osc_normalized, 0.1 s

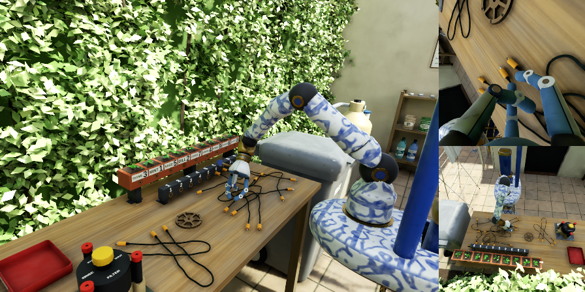R 523 145 53, -12 59 -80, 15 -78 -60, 24, tips 0 29 102, 13 8 146, -13 8 147. Base. Camera -16 976 602, 56 -76 -32, -79 -61 4

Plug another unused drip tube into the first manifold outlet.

[0.013, 0.042, -0.047, -0.018, -0.008, 0.001, 0.66, 0.000, 0.000, 0.000, 0.000, 0.000, 0.000, 0.000, 0.000, 0.000, 0.000, 0.000, 0.000]
